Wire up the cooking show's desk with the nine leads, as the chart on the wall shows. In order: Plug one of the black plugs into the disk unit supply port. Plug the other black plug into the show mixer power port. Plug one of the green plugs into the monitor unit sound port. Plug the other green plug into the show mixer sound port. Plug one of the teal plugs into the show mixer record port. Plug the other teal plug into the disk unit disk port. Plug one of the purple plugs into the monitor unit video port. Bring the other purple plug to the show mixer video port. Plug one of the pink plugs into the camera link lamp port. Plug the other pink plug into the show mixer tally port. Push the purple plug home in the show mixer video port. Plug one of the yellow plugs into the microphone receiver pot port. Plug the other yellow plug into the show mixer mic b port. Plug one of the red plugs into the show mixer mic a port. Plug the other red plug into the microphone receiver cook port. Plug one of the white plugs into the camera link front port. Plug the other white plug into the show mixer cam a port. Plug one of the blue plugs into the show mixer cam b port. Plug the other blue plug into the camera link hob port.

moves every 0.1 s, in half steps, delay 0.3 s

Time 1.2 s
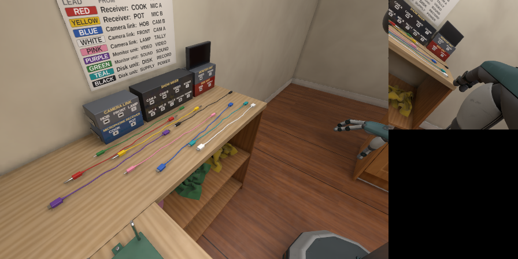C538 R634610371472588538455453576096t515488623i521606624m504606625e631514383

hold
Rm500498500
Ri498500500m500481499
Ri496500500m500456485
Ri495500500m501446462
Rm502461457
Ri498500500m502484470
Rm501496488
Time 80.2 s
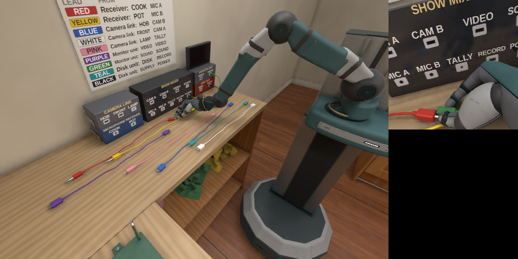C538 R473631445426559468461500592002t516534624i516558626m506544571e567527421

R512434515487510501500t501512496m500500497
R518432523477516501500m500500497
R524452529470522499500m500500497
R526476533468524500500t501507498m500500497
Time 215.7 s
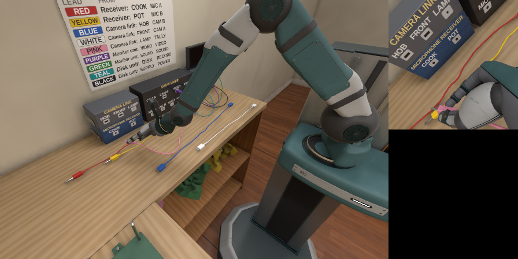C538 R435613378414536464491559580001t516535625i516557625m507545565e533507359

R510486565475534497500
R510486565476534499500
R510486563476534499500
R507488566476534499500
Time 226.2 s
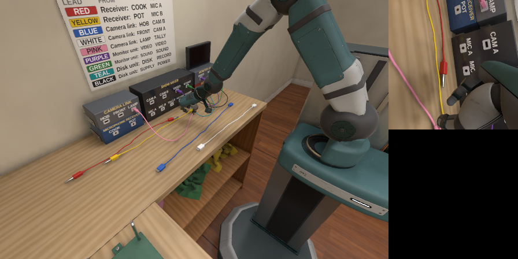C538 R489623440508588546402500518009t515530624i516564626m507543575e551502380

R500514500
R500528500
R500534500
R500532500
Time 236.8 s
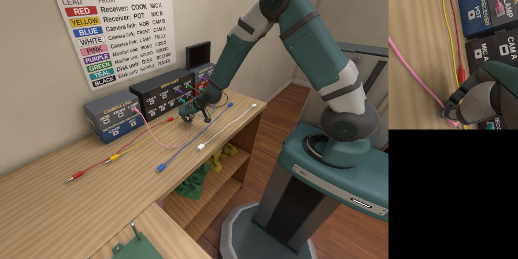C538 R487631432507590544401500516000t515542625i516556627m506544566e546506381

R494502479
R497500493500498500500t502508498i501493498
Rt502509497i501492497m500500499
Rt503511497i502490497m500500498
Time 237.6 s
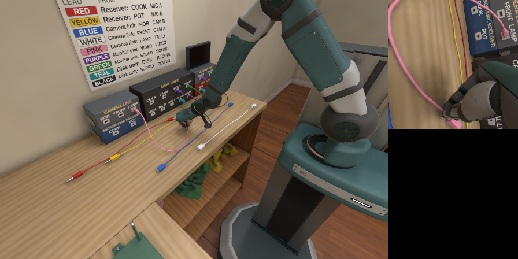C538 R484631423504590544400500509000t513544625i517553626m506544566e545504376

hold
hold
hold
hold
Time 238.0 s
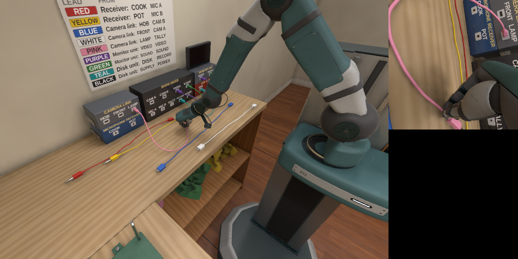C538 R484631423504590544400500509000t513544625i516553626m506545563e545504376

hold
hold
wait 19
Rt503509497i502490496m500499501
Rt502497499i500501499m500500502
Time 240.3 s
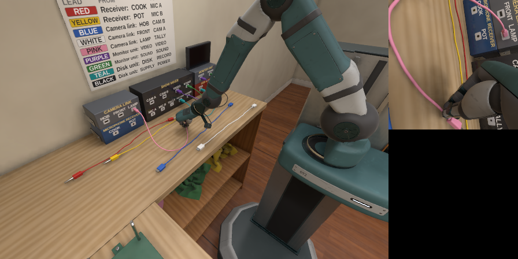C538 R484631423504590544400500509000t513544625i516553626m506545563e545504376

Rt502486500i499511500m500497507
Rt502483500i499514500m500498509
Rt502482499i499511500m500499507
Rt501486499m500501504
Rt501490499
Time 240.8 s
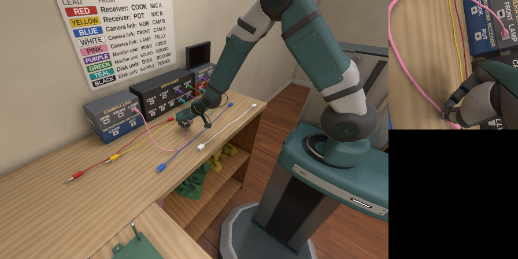C538 R484631423504590544400500509000t514537625i516559626m506543568e545504376

hold
R500490500
R500476500t500501500
R500470506513492501500t500504501
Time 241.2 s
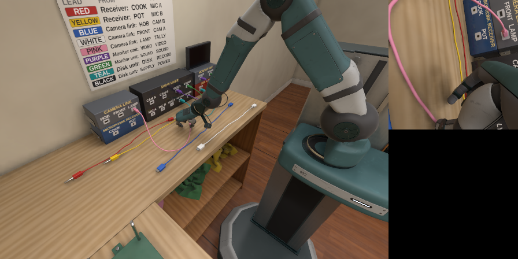C538 R484631423504590544400500509018t515522623i515567626m507544574e545504376

R500476517529480504500t500505501
R501486523539476502500t500504501
R501492525544474502500
R502496521539480502500
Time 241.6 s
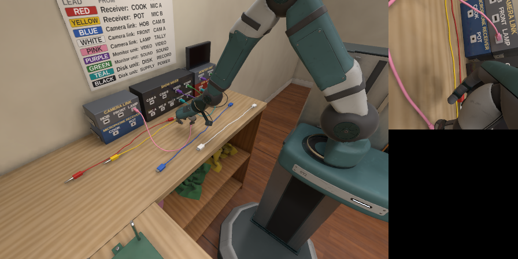C538 R484626424501587550400499504018t516522624i515567626m507544574e547502375

R502500516530486501500
R500500511519492499500
R500500506508496499500
R501500502
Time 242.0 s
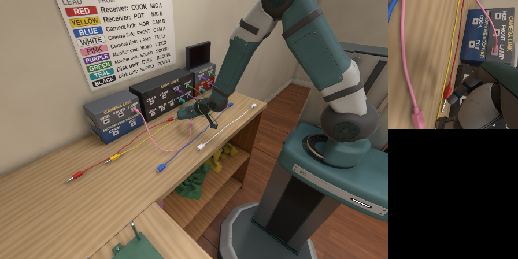C538 R484624430490569572401499487015t516525625i515567626m507544574e546504377

hold
Rt500501500i500499500
R504500499494504500500
R510502498487508499500
R519504499480514499500t499501500
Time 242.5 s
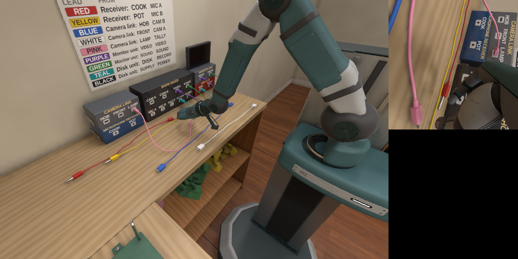C538 R484624431488564576401500485015t516526625i515567626m507544574e545505378

R523506498474518499500
R521514498473518498500
R517524500477516496500
R511528500484510498500
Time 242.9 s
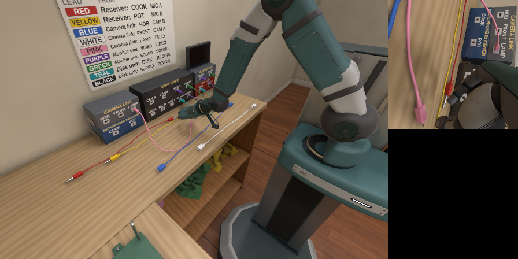C538 R486624430492571570400499490013t516526625i515566626m507544574e546504378

R504526500
R502516499
R500506500500500500500t500503500i500497500
R500500500t500506500i500494500
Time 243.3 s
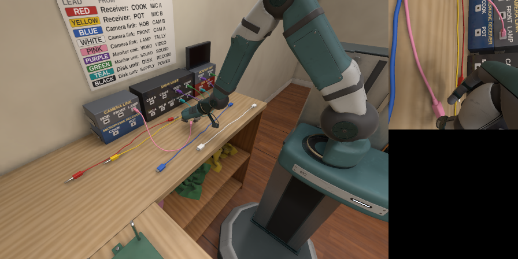C538 R490629430501581558400500502013t515527625i515566626m507544574e547504379

Ri500494500
Rt500506500i500494500
Rt500505500i501494500
Rt500506500i501493500
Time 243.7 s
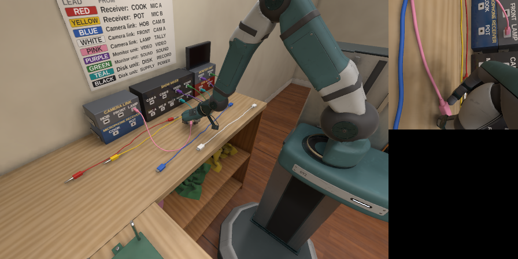C538 R490631430501582558400500502009t515530625i515564626m507544574e546505380

Rt500502499i500496499
Rt500503498i500496498m500500499
Rm500500498
R502502499510494503500m500500497
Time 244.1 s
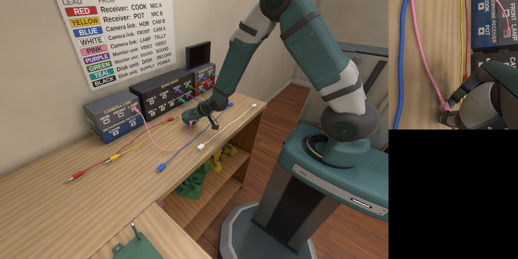C538 R490631429501582558400500502001t515535625i516559627m506544574e546505380

R503504497524484501500
R502504495533480502500
R502504495535480501500
R501504497524486501500
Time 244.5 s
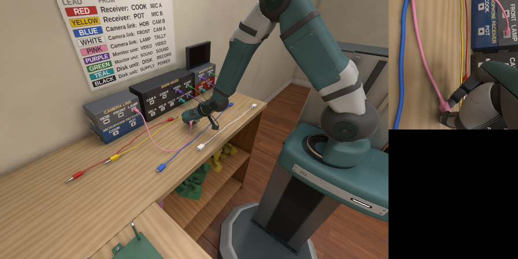C538 R490631430500580560400500500001t515534624i516558626m507544572e545506380

hold
R500500500
hold
hold
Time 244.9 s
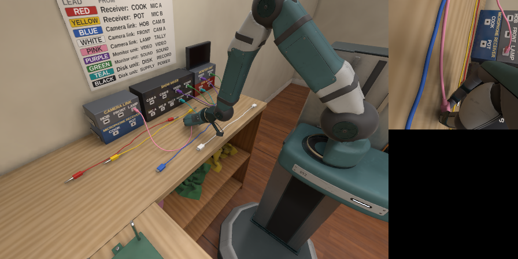C538 R490632429490565575401500487001t515534624i516558626m507544571e542509382

Rt501505499i501496499m500500499
R500496500t501506499i501495499m500500498
R500474500502500499500m500500497
R500446500i501494498m500500497
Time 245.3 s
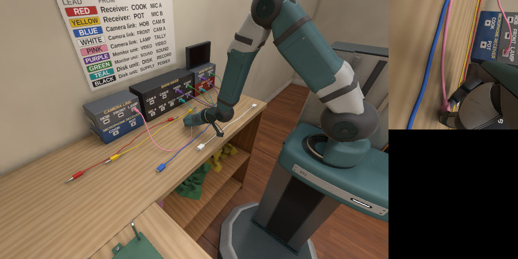C538 R490632429490565576401500487001t515534624i516558626m507544571e542510382

R501420502501498497500
R498404505502496495500
R494398511505494490500t501506498m500500499
R490404517508490482500
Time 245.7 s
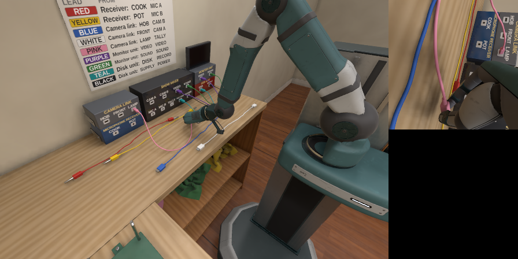C538 R490626429490564576401500486001t515535624i516558626m507544568e545505379

R486432525512484476500
R481466529514480471500m500500499
R478488532513478467500t501507498i500493498
R479498534513478467500t501508498i501492497m500500498
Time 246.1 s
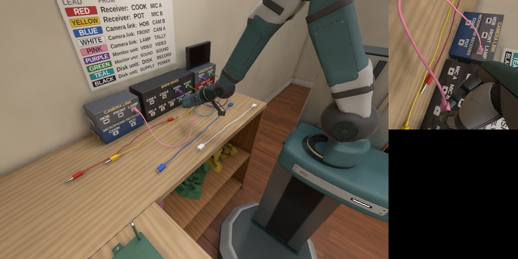C538 R489605431491562578402509482001t515535624i516558626m507544567e559493369

R481502533514476469500t502509498i502491497m500501498
R481502533514474469500t502510497i502490496m500501498
R481500533512474470500t502512496i502489496
R483500533512474470500t501512496i501488496m500500499
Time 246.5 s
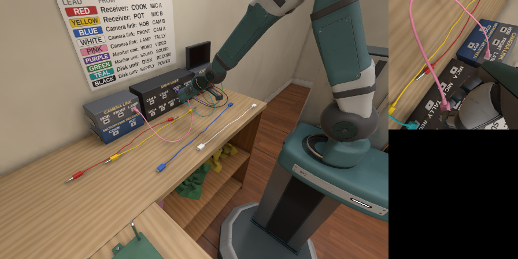C538 R485600438492556583411533469001t515535624i516557626m507544566e559493369

R483506533510472470500m500500499
R483514533510472470500
R484544530508476476500
R486576525505480481500
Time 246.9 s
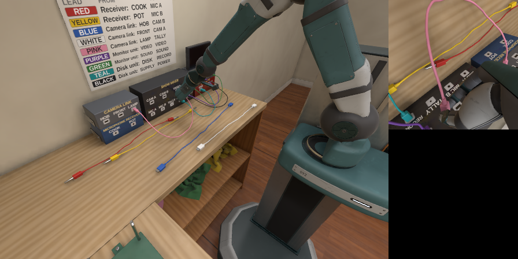C538 R480601445488550586429556457001t516536624i516557625m507545564e555496373

R486596518503486486500
R485594517503492492500
R479564519501496497500
R475530523
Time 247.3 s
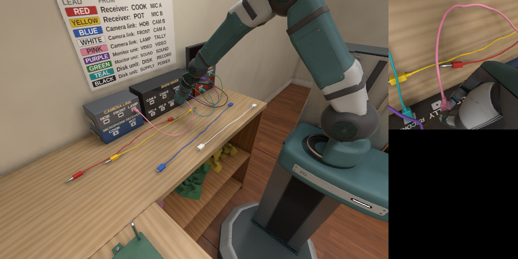C538 R477610452481548586449570450001t516536624i516557626m507545563e548503380

R481510516
Rt501508498i502491497
Rt500505499i501494498
Rm500499501
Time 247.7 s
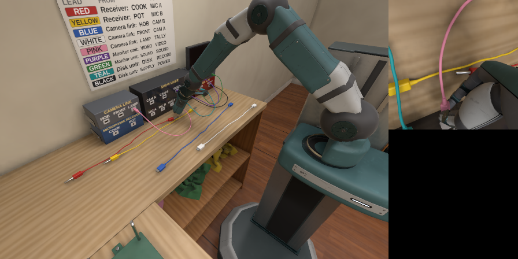C538 R472624456480548585454572448001t516536624i516557626m507545563e541514386

Rm500499502
R498500501499498498500i501495498
R493502503498498494500
R490504506495498493500
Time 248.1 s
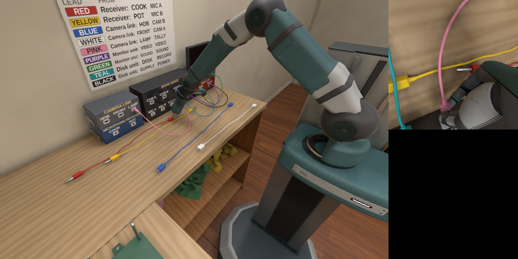C538 R471624457480548585454572449001t515535625i516557626m507545563e540515387

R491502506
R495500504499498498500
R496500501
R497500503
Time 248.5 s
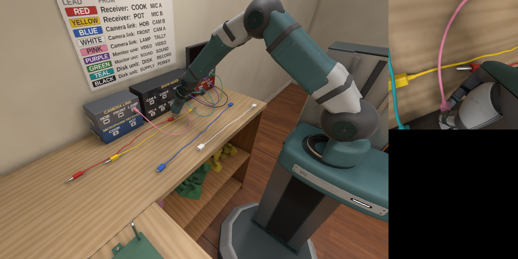C538 R470625458480550584457573447001t515535625i516558625m507544565e539516387

R495500504
R495500504504496500500
R497500503512490502500
R501502502518484502500
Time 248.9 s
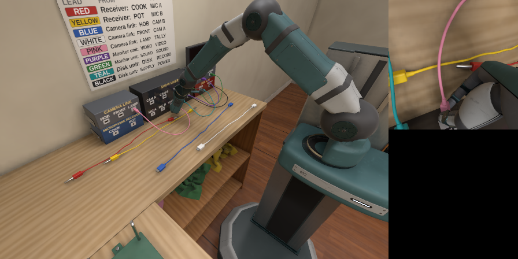C538 R469625459480550584458573446001t515535625i516558625m507544565e539517388

R501504502520480503500
R501504502522480502500
R500504500522480502500
R502502499520484501500
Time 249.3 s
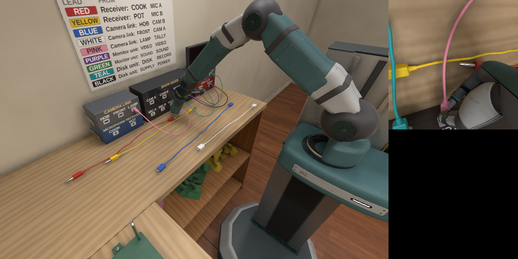C538 R468625459474544586461576449001t516535625i516558625m507544565e539517388

hold
R501500502
hold
hold
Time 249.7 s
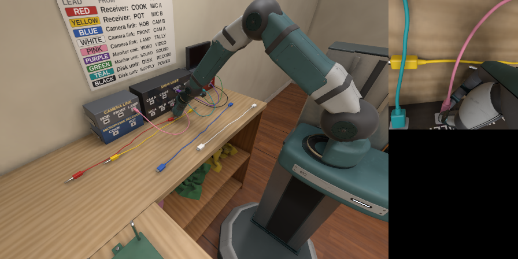C538 R468625459461530587467584456001t516535625i516558625m507544565e539517388

hold
hold
R494502502t501507497i501493498m500500501
R493502505t501512496i501489497
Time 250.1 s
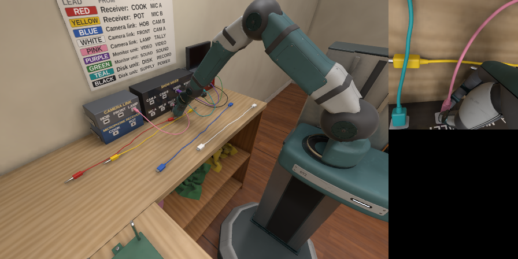C538 R468625459461529587467584457001t516535625i516558625m507544565e539517388

R492500507t501516494i502484494m500500499
R490496508t501518493i503480492
R491496510t501521492i504477490m500501498
R494500511t502523490i505475488
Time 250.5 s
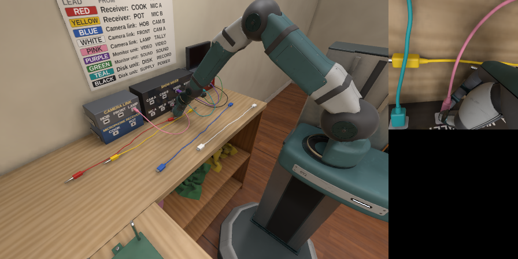C538 R468626460461529587467584457000t516536624i516558625m507544566e539518388

R490500513t502526488i506472486
R488502513t502529486i505469483m500500499
R484502515i506469484
R482502514
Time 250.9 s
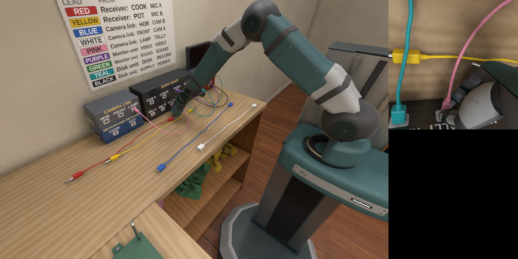C538 R467625461461529587467584457000t517537624i517557626m507545564e538519389

R482500514
R487498510
R488496509
R491496510
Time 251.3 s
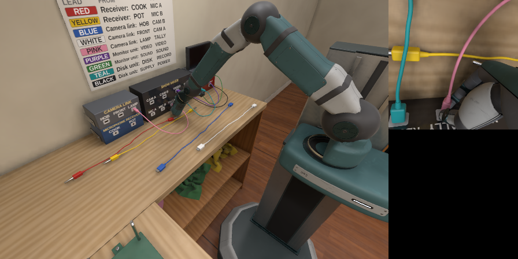C538 R466626462461529587467584457000t517537624i516557625m507545563e538520389

R498498505
R502500499
R502502499
hold
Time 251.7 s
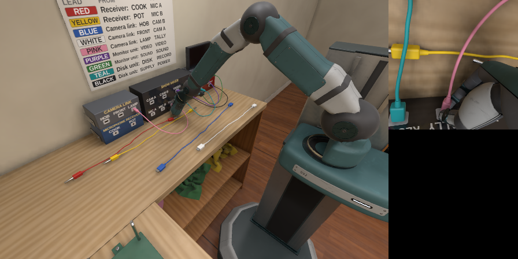C538 R466625462461530587467584457000t517537624i516557625m507545563e538520389

Rt502524490i504475488m500500499
Rt501516494i503483493
Rt501510497i501489496
Rt500504499i499496499
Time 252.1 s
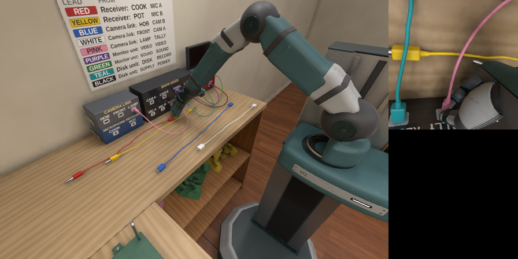C538 R466626462461529587467584457000t516537624i516557625m507545563e538519389

R500500500t500499500i500501500m500500501
Rt500498500i500503500
Rt501496499i500504499
Rt500494500i499507500m500499505
Rm500499504
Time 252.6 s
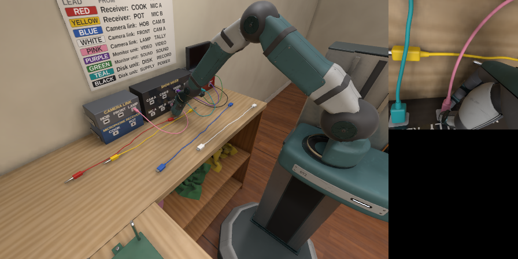C538 R466626462461529587467584457002t516535624i516558626m507545562e538519389

Ri499503500m499499507
R502498495m499500504
R513490478500498500500m500501504
R526478457500496500500m500500502
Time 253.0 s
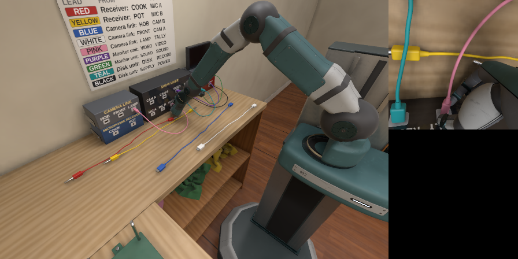C538 R466626462461529587467584457010t516529624i515565626m507544566e538519389

R537456442500496500500m500500502
R542436438500496500500m500500502
R539418450m500500502
R534408465
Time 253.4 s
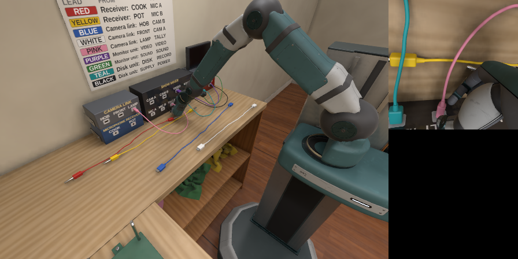C538 R469623457460529587467584457012t516528624i515566625m506544571e540515386

R524420480m500500501
R516442487
R509468494
hold
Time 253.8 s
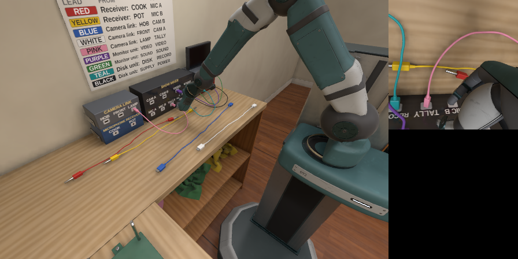C538 R477607446458529586468584456011t516528624i515566625m506544573e551500376

hold
hold
hold
B496500500
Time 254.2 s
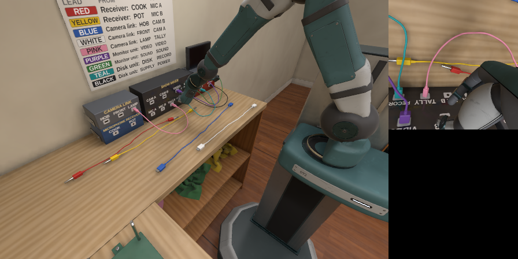C538 R479599444458529586468584456011t516528624i515566625m507544574e556495372

B490500500
B482500500
B475500500
B468500500
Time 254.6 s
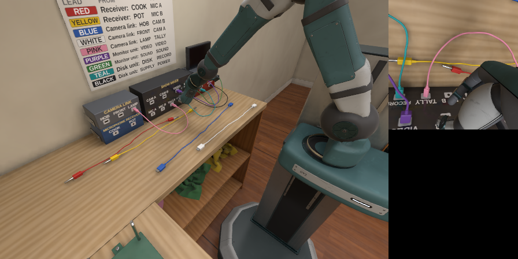C538 R479599445458529586468584456011t516528624i515566625m507544574e556495372

B461500499
B455500499
B449500499
B444500499
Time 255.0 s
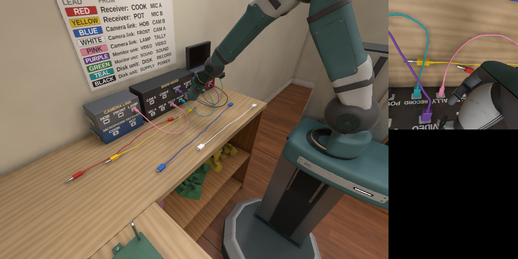C538 R487599454458529586468584456011t516528624i515566625m507544574e563495380

B439500499
B436500499
B432500499
B430500499
